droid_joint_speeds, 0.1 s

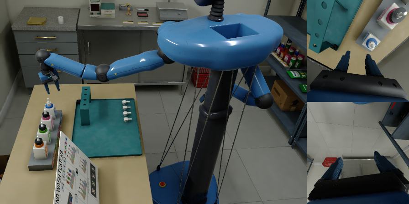R joints -4 -60 143 -3 -52 6, 211 -215 18, 52 0 -85, 0 100 0, 94. L joints 63 61 50 7 -114 -56, 385 767 204, 7 -11 -99, -8 99 -11, 46. Torso joints 683. Base. Camera -1100 924 1160, 71 -39 -58, -43 -90 7

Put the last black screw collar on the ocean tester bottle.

[0.01, -0.01, 0.00, 0.01, 0.01, -0.02, 0.00, -0.13, -0.13, 0.10, 0.11, -0.02, 1.44, 0.51, 0.000, 0.000, 0.000, 0.00]
